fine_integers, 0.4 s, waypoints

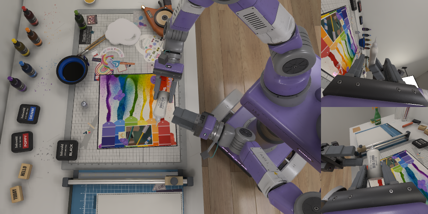R 348 -378 924, 74 47 -49, 54 -84 -1, 41. L 363 -301 927, 38 -93 -2, -13 -7 99, 56. Camera 572 -166 1826, -21 -21 -96, -70 71 0
34755,-37837,92368,-23896,-6897,-13983,4105,36277,-30067,92675,15903,1935,4127,5600

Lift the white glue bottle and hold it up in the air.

35262,-37642,92675,-23786,-7058,-13947,3352,36238,-30724,92546,15901,2230,3899,5600
